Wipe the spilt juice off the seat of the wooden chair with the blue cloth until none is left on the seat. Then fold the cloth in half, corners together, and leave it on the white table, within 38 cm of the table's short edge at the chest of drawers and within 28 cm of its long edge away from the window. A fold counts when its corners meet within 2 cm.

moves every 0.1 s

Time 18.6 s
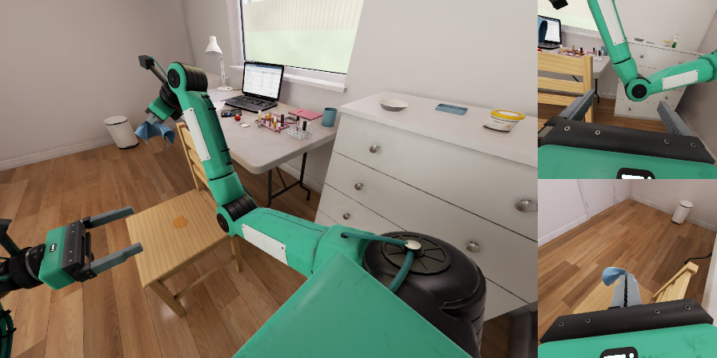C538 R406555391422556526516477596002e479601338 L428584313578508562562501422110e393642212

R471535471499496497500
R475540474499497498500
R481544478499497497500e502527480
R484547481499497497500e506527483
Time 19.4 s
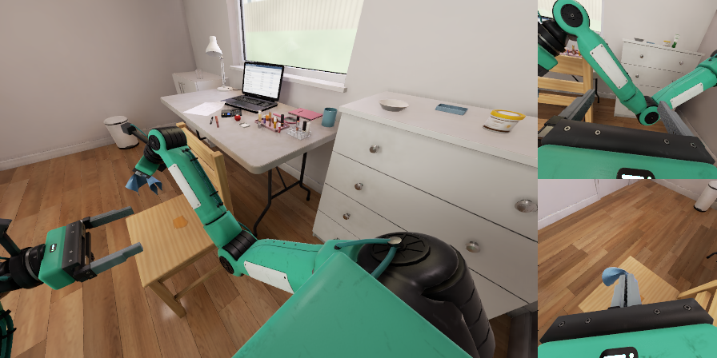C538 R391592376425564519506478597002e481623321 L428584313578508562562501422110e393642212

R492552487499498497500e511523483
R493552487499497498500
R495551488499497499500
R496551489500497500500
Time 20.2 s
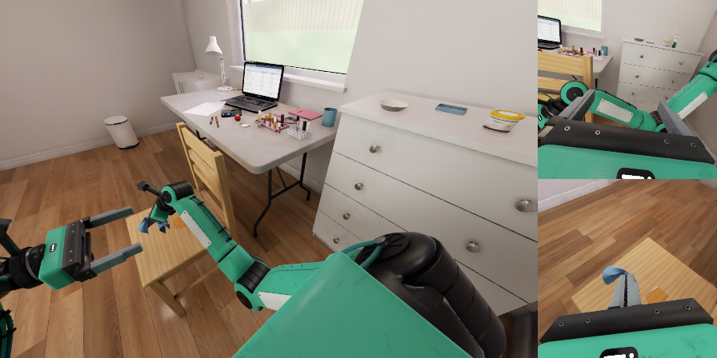C538 R387637366425566511496479598002e493641306 L428584313578508562562501422110e393642212

R501548492500496503500e517515487
R501543493501497503500e514512490
R501533495501498502500
R501522496500498502500
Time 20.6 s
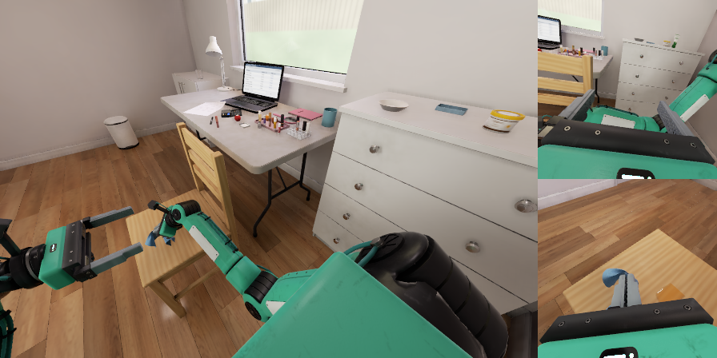C538 R387657363422562508493478597002e499646302 L428584314578508562562501422110e393642212

R501510497
R501503499
hold
hold
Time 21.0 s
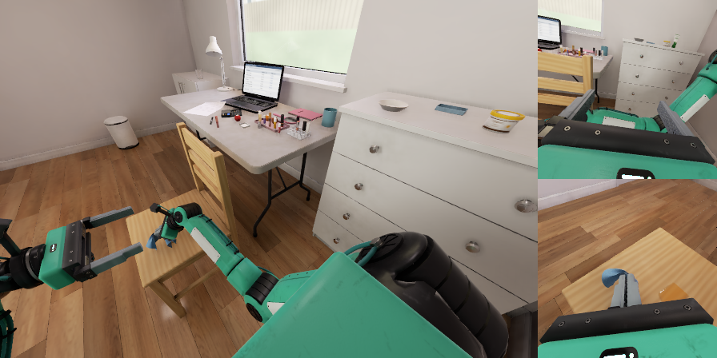C538 R387659363422562507492478597002e500647301 L428584314578508562562501422110e393642212

hold
hold
hold
hold
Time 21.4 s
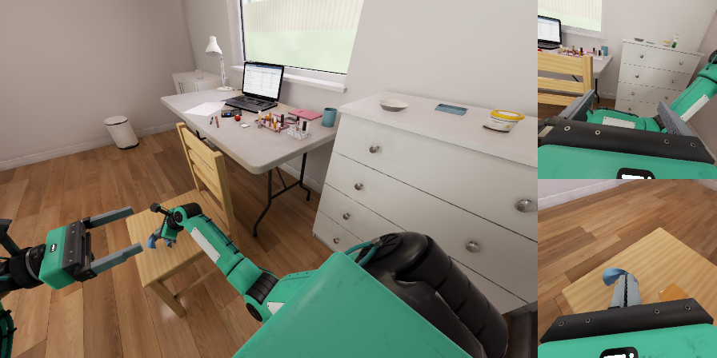C538 R387659363422562507492478597002e500647301 L428584314578508562562501422110e393642212

hold
hold
hold
hold
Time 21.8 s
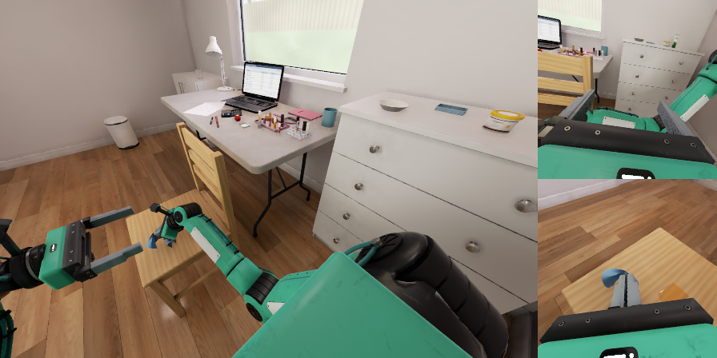C538 R387659363422562507492478597002e500647301 L428584314578508562562501422110e393642212

hold
hold
hold
hold
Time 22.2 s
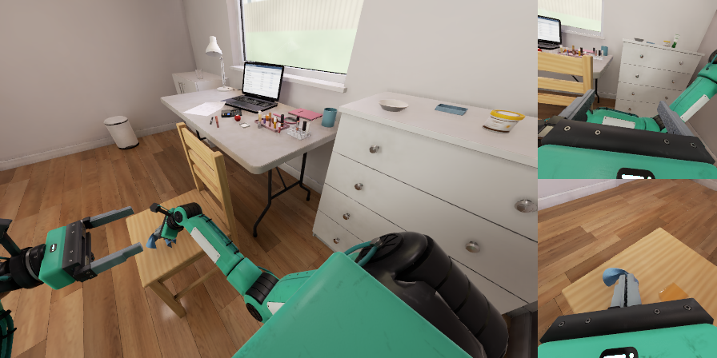C538 R387659363422562507492478597002e500647301 L428584314578508562562501422110e393642212

hold
R498507502499502501500
R496516505498504501500
R497521511497507502500
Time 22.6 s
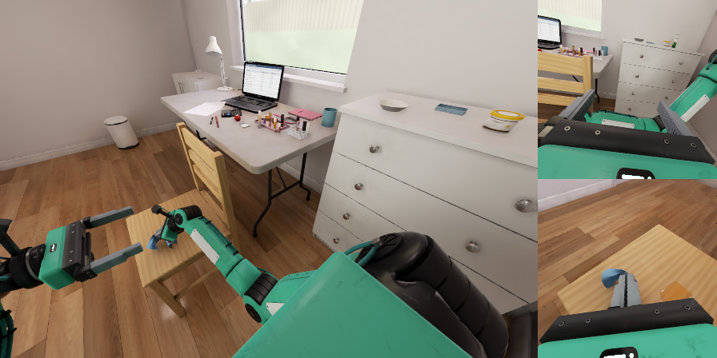C538 R385663364421561509496480598002e499647301 L428584314578508562562501422110e393642212

R499520517496509503500
R501519522494512503500
R503517525494513503500
R504516525494514503500
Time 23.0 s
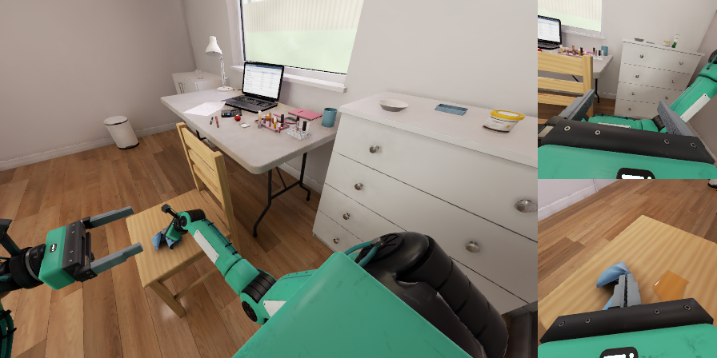C538 R386671374421559518514489598002e497646300 L428584314578508562562501422110e393642212

R505517525494514503500
R504515523494513503500
R503513520495511502500
R502509515496508501500
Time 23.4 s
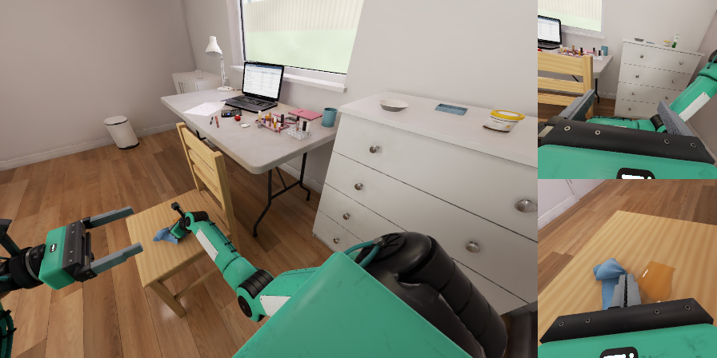C538 R387678383423558526531498595002e495644302 L428584313578508562562501422110e393642212

R503506511497506501500
R502502506
hold
hold
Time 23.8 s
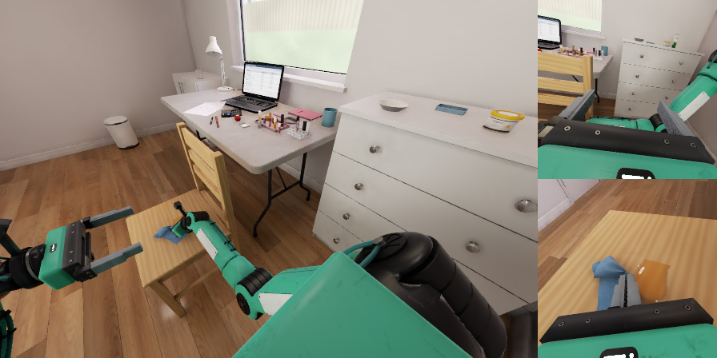C538 R387679386423558528534500594002e494643303 L428584313578508562562501422110e393642212

hold
hold
hold
R501500500
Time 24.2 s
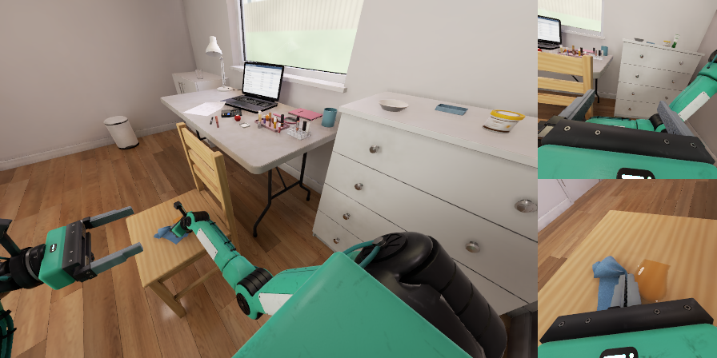C538 R387679385423558528534500594002e494643303 L428584314578508562562501422110e393642212

R501500501
hold
R501499500
hold
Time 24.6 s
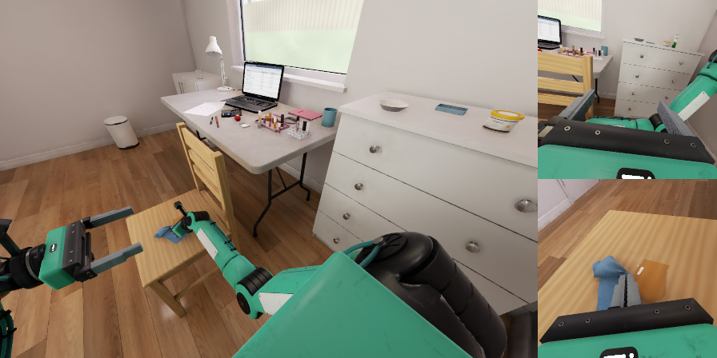C538 R387680386423558528534500594002e494643303 L428584314578508562562501422110e393642212

hold
R501499500
R505500501500502500500
R508501504
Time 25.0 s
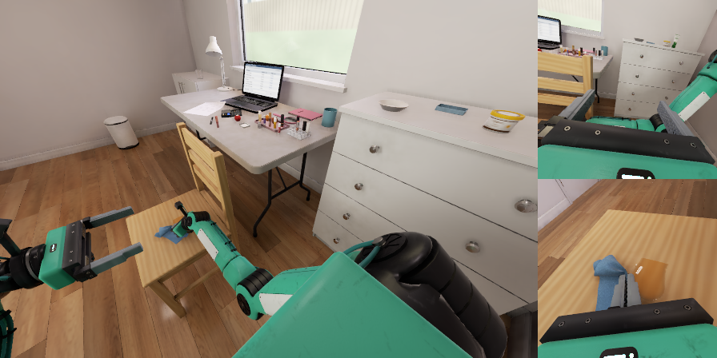C538 R388680386424558529536500593002e494643302 L428584314578508562562501422110e393642212

R500500507500502501500
R490499510500502501500
R486499509500502500500
R492500507
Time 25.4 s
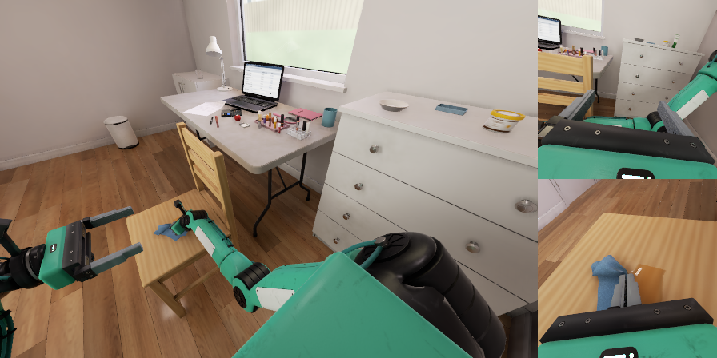C538 R385680390424558531538500593002e492640305 L428584314578508562562501422110e393642212

R508500501500501500500
R522500495500501500500
R523500494500502500500
R512500498
